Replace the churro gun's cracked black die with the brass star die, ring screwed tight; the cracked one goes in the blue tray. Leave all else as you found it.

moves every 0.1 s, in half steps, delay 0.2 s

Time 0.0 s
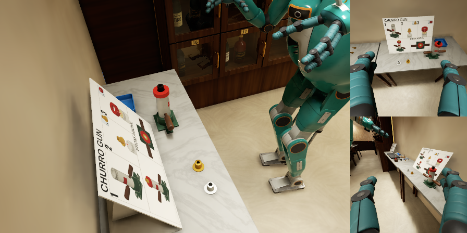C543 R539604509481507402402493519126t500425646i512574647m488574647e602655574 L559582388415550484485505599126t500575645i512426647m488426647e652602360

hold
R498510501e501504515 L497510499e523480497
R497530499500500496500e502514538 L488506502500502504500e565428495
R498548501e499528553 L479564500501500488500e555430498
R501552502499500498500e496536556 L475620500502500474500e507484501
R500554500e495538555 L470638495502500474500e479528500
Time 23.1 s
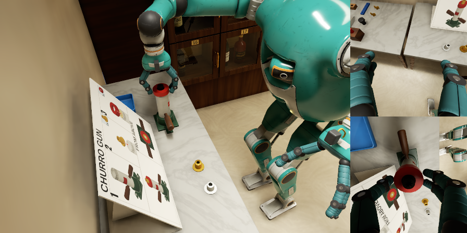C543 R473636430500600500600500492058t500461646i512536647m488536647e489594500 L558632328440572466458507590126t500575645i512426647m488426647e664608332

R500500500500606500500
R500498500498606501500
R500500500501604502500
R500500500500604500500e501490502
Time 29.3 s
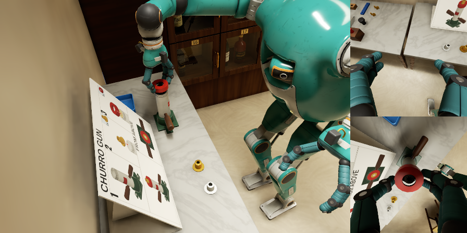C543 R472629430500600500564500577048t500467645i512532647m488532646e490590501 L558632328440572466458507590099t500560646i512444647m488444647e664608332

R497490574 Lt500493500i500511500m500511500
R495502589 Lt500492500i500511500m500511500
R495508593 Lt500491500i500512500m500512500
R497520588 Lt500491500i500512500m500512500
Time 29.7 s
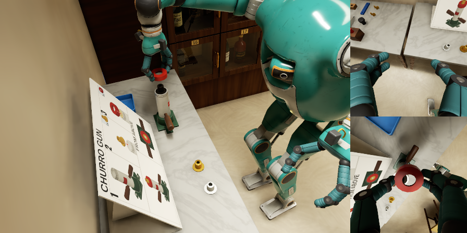C543 R472625441500600500564500577048t500467645i512532647m488532646e490587511 L558632328440572466458507590081t500553646i512455647m488455647e664608332

R497530579 Lt500491500i500511500m500511500
R497550558e513514559 Lt500492500i500505500m500505500
R497568538 Lt500489500i500504500m500504500
R501584522 Lt500489500
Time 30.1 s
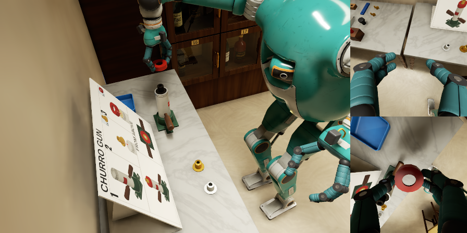C543 R471631462499600500564501577048t500467645i512532647m488532646e493590532 L558632328440572466458507590055t500542646i512470647m488470647e664608332

R501594511 Lt500492498i500508498m500508498
R500598509 Lt500497500i500501500m500501500
R501594506 Lt500498500i500499500m500499500
R501584506
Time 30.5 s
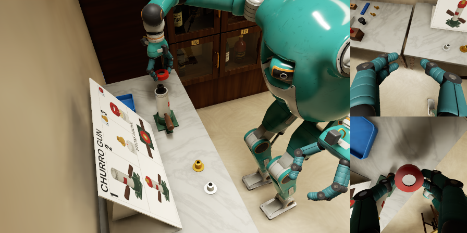C543 R470650466500600500564500577048t500467645i512532647m488532646e493599537 L558632328440572466458507590039t500530645i512475646m488475646e664608332

R500572504
R502552504500498500500
R501534502
R500518500
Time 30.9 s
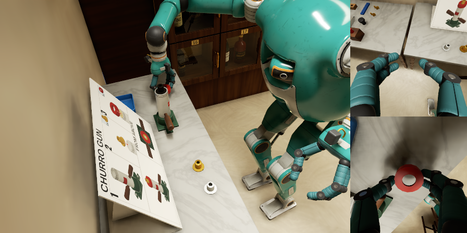C543 R471668467500600501564500577048t500467645i512532647m488532646e494606538 L558632328440572466458507590040t500529646i512472647m488472647e664608332

R500508500t500519495i500484496m500484496
R500502500t500507499i500495499m500495499
Rt500499500i500501500m500501500
Rt500498500i500502500m500502500
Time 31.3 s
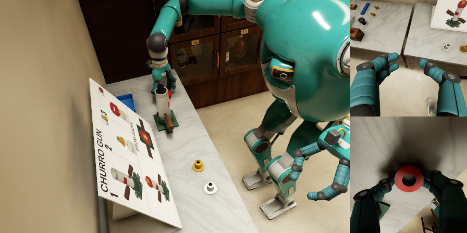C543 R471671467500600500563500578048t500467645i512532647m488532646e494607538 L558632328440572466458507590040t500529646i512472647m488472647e664608332

Rt500497500i500503500m500503500
Rt500497500i500504500m500504500
Rt500495500i500505500m500505500
Rt500497500
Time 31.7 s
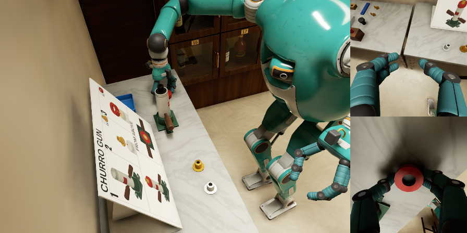C543 R471671467500600500563500578054t500464645i512535647m488535646e494607538 L558632328440572466458507590040t500529646i512472647m488472647e664608332

hold
Rm500501500
Ri500499500
R500490500t500506500i500495500m500495500
R500476500t500503500i500497500m500497500
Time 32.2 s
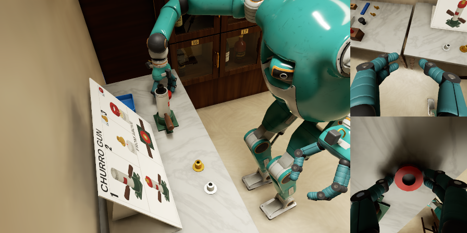C543 R471671467500600500563500578061t500460645i512539647m488539646e494607538 L558632328440572466458507590040t500529646i512472647m488472647e664608332

R500452500t500508499i500495499m500494499
R500432500500502500500t500499500i500501500m500499500
R498418501498510501500i500501500m500501500
R499416498497520499500t500503501i500496501m500497501
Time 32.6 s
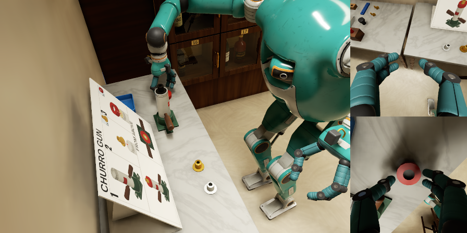C543 R470664467499600500563500577052t500466645i512534646m488535646e494605538 L558632328440572466458507590040t500529646i512472647m488472647e664608332

R499424498496540500500i500495500m500495500
R499438498491562500500t500505500m500495500e507466510
R501452497487580500500t500503499
R501462497487590500500t500510498i500492499m500492499
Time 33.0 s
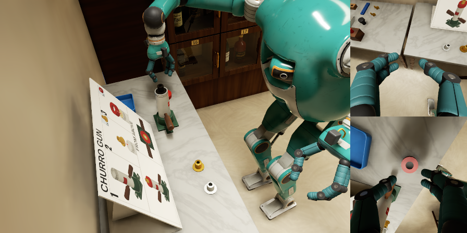C543 R470646467499600497580503560047t500468646i512532647m488532647e494598539 L558632328440572466458507590040t500529646i512472647m488472647e664608332

R502466495485596497500t500503500i500498500m500498500
R502466492481598494500t500508498i500493499m500494499
R503470489480598493500t500496501i500502501m500502501e510482515
R503472489481596490500
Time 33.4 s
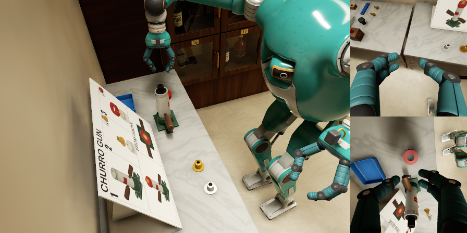C543 R471637466495599487600505495036t500474645i512527646m488527646e496593543 L558632328440572466458507590040t500529646i512472647m488472647e664607332

R502472487479596486500
R503476485476596485500
R504478482475594484500m500501500
R506480481475594479500t500499500e507488510 Le498500501
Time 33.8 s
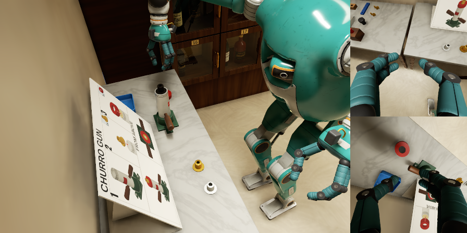C543 R471631463490597477570490430040t500471645i512529647m488528647e498590546 L558632328440572466458507590040t500529646i512472647m488472647e664607332

R505480479473594476500e507488510
R505482479473592476500e506492506
R506484477472590474500e504492503
R506488474471590470500
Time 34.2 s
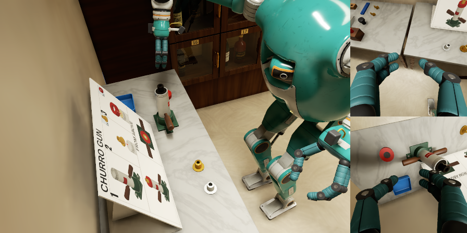C543 R472626458485593467505467406042t500470645i512529647m488529647e500588548 L558632328440572466458507590040t500529646i512472647m488472647e664607332

R507488471469588467500
R508492468468588465500
R507494467467586463500
R509494466466586462500e498500496
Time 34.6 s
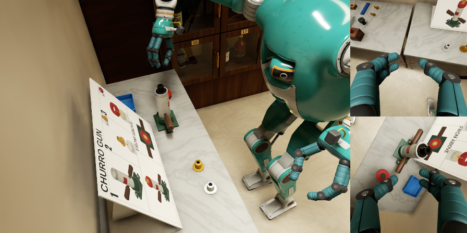C543 R474624452481589457438456435042t500470645i512529647m488529647e500587548 L558632328440572466458507590040t500529646i512472647m488472647e664607332

R508496464465584460500e497498495
R510498463464580458500e494502489
R508500464468574461500e493504490
R506502469472562465500
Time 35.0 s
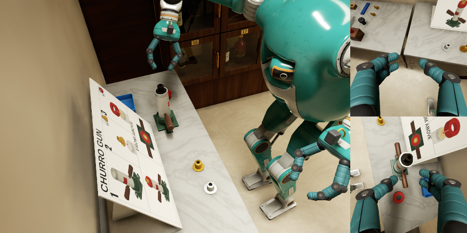C543 R475622444477582448404471498042t500470645i512529647m488529647e500588547 L558632328440572466458507590040t500529646i512472647m488472647e664607332

R506500477478544476500
R504500486487526484500
R502500495494512492500
hold
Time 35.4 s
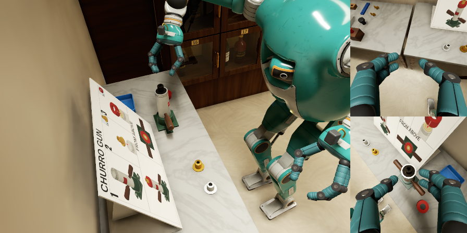C543 R477622438473578443409498541042t500470645i512529647m488529647e498589544 L558632328440572466458507590040t500529646i512472647m488472647e664607332

hold
hold
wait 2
L500502500e497508499
L498506501503500501500e495514498
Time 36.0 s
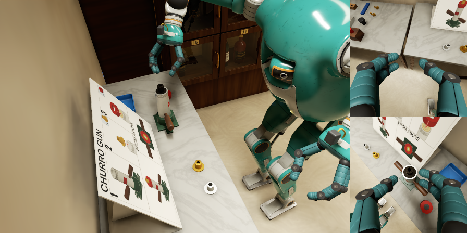C543 R477622437473577443410500543042t500470645i512529647m488529647e498589544 L558632328440572466458507590040t500529646i512472647m488472647e664607332

L494510501504498500500e494516494
L492512502505498502500e491516496
Re500496500 L490516503505498502500e488524495
L488520504507498501500e487528493
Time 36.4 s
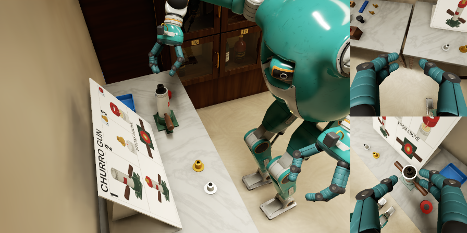C543 R477623438473578443410500543042t500470645i512529647m488529647e498589544 L557634328440573467457505590040t500529646i512472647m488472647e663609332

L485524506510498502500e483528493
L482530509510498502500e478534493
L477528512510498502500e470538491
L471530518512498501500e464538488
